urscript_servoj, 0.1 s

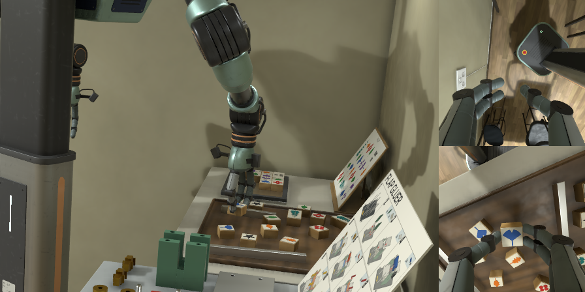R joints -48 49 114 35 -60 12, 181 -402 66, 0 0 -100, 99 15 0, 31, tips 0 -24 145, 12 24 146, -12 24 146. L joints -36 -3 129 -3 -93 33, 220 229 119, 0 0 -100, -82 -58 0, 25, tips 0 22 145, 12 -21 146, -12 -21 146. Torso joints 894. Base. Camera -1197 -1247 560, 81 54 -21, 57 -82 9
servoj([-0.8464, 0.8504, 1.9955, 0.6138, -1.0442, 0.2137]) # right
rq_move(193) # right
set_thumb([0.000, -0.024, 0.145]) # right
set_index([0.012, 0.024, 0.146]) # right
set_middle([-0.012, 0.024, 0.146]) # right
servoj([-0.6366, -0.0598, 2.2554, -0.0514, -1.6203, 0.5750]) # left
rq_move(204) # left
set_thumb([0.000, 0.022, 0.145]) # left
set_index([0.012, -0.021, 0.146]) # left
set_middle([-0.012, -0.021, 0.146]) # left
set_torso([0.894])
set_base([0.000, 0.000, 0.0000])

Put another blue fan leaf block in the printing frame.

servoj([-0.7980, 0.8087, 1.9969, 0.6030, -1.1005, 0.1803]) # right
rq_move(223) # right
set_thumb([0.000, -0.012, 0.141]) # right
set_index([0.012, 0.014, 0.144]) # right
set_middle([-0.012, 0.015, 0.144]) # right
servoj([-0.6361, -0.0584, 2.2551, -0.0501, -1.6208, 0.5759]) # left
rq_move(203) # left
set_thumb([0.000, 0.023, 0.145]) # left
set_base([0.000, 0.000, 0.0001])
